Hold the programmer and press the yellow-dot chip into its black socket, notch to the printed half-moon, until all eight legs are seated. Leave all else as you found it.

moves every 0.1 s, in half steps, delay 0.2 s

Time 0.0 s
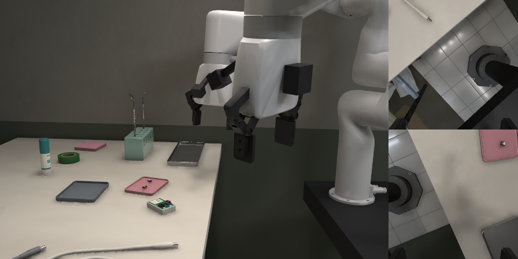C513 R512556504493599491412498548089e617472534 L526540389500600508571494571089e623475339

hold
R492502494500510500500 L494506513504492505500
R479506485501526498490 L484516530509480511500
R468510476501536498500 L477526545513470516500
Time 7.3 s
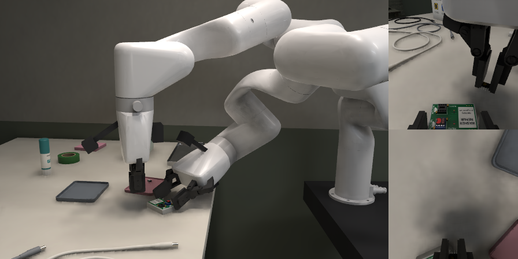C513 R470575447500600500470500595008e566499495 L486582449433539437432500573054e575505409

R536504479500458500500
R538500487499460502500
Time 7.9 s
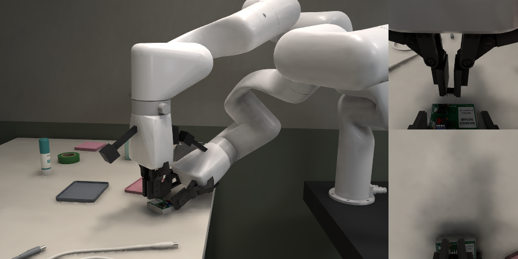C513 R479575441499600500436499576008e570495495 L486582449433539437432500573054e575505409

hold
hold
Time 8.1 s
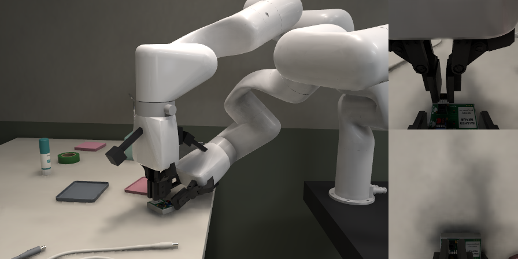C513 R481576441499600500432499573008e571493496 L486582449433539437432500573054e575505409

hold
hold
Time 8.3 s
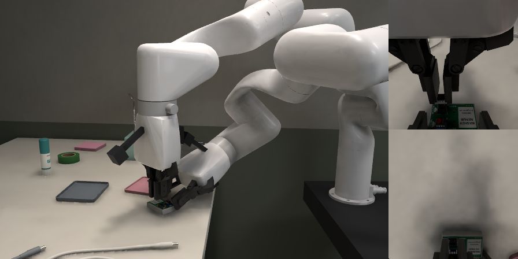C513 R482575441499600500432499573008e572493496 L486582449433539437432500573054e575505409

R500508500
R500516500
R502520501
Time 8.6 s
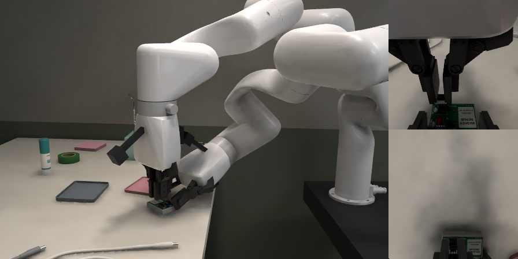C513 R482575441499600500432499573008e572493496 L486582449433539437432500573054e575505409

R500514500
R500508500
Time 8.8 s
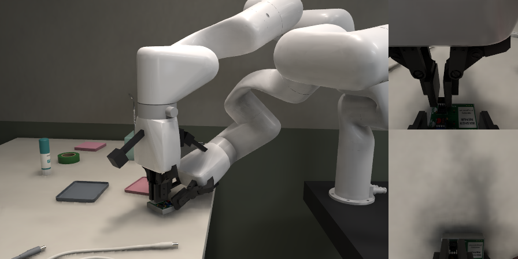C513 R482577441500600500432500573008e572493496 L486582449433539437432500573054e575505409

R500506500
R500506500
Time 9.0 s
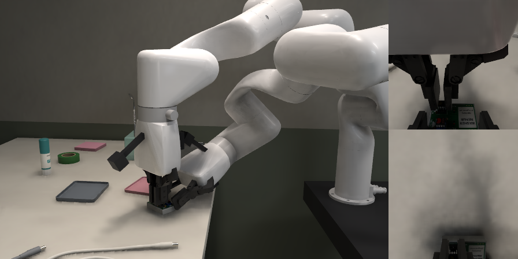C513 R482579441499600500432499573008e571494496 L486582449433539437432500573054e575505409

hold
R500502500
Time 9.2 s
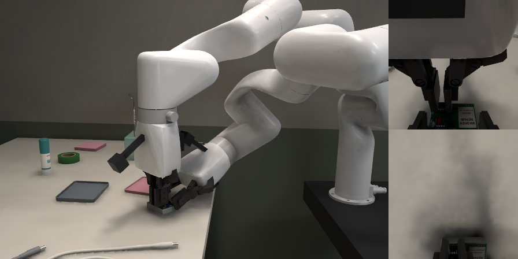C513 R482579441499600500432500573008e571494496 L486582449433539437432500573054e575505409

hold
hold
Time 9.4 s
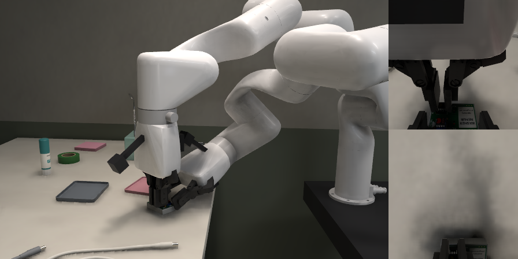C513 R482579441499600500432500573008e571494496 L486582449433539437432500573054e575505409

R502508501
R503516502
R505522503501500498500
R508528506502500497500
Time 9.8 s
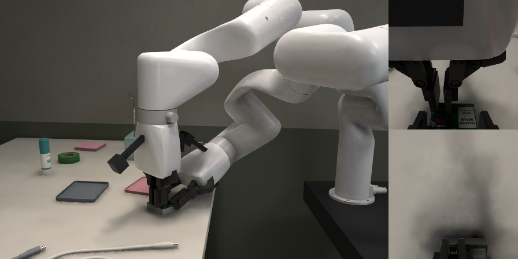C513 R482580441499600500432499573008e571494496 L486582449433539437432500573054e575505409

R510536507
R512542508503500495500
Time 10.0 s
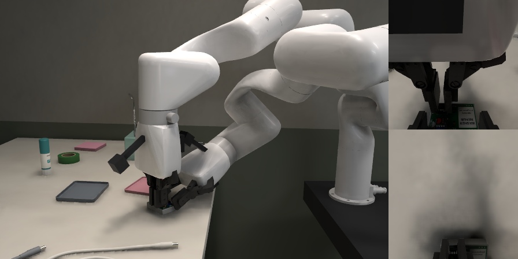C513 R482580441499600500432499573008e571494496 L486582449433539437432500573054e575505409

hold
hold
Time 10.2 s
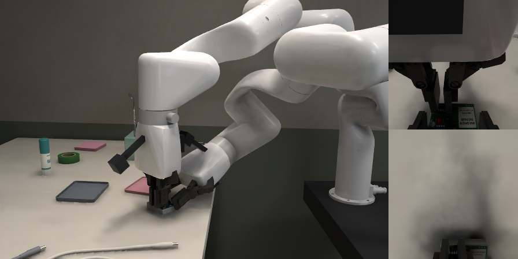C513 R482580441499600500432499573008e571493496 L486582449433539437432500573054e575505409

R508526506502500497500
R504514505501500498500
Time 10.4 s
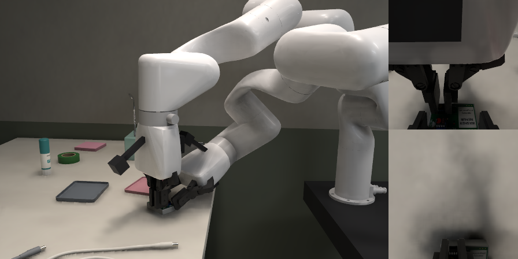C513 R482580441499600500432499573008e571494496 L486582449433539437432500573054e575505409

R501506503
R499500502500500500500
hold
R499500502499500502510 L500502500500500500513
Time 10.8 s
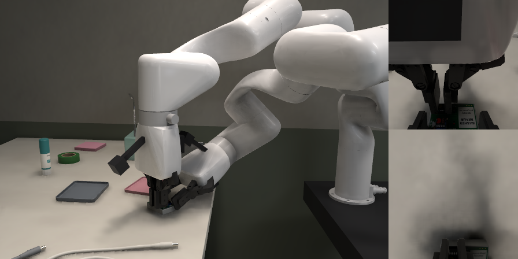C513 R482580441499600500432499573008e571494496 L486582449433539437432500573054e575505409

R499500502500500500505
hold
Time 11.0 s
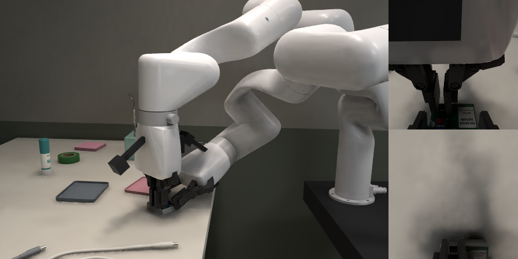C513 R482580441499600500432499573008e571494496 L486582449432539437432500573054e575505409

hold
R501498498 L502496504500500500505
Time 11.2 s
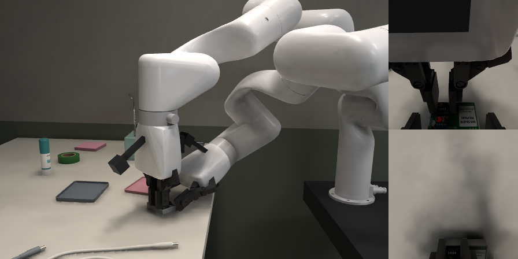C513 R482580441499600500432499573013e571493496 L486583449433539437432501573067e575505409

R501488498 L519488518
R501472498 L540476537500500500505
